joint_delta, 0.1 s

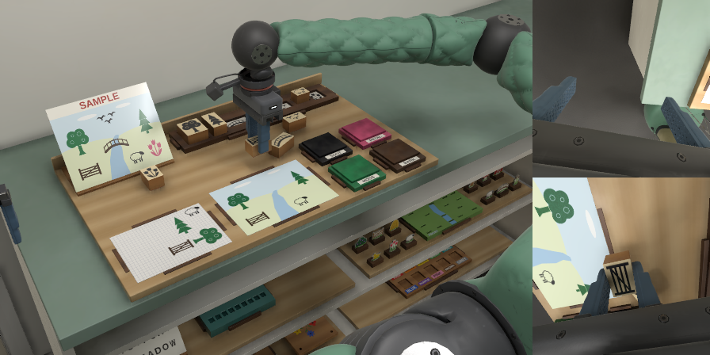R joints 95 18 -85 98 95 -95 -17, 716 119 81, -1 0 -100, 99 13 -1, 29. L joints -56 88 76 112 97 -108 22, 553 646 149, 0 0 -100, 0 -100 0, 110. Torso joints 447. Base. Camera -177 513 719, 73 -34 -60, -42 -91 -1

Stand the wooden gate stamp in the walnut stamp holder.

R503510492448494502437471 B500500500
